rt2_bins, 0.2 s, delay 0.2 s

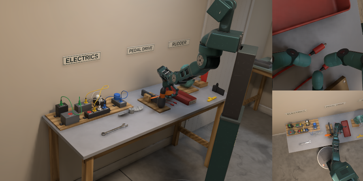R 358 -407 847, -54 9 -84, -28 92 27, 24, tips 0 -20 136, 18 10 137, -18 10 137. Base. Camera -169 1563 1773, 36 -84 -41, -90 -43 9

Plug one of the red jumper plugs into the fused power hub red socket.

0 118 130 117 127 128 127 213 128 128 128 128 128 128 128 128 128 128 128 128
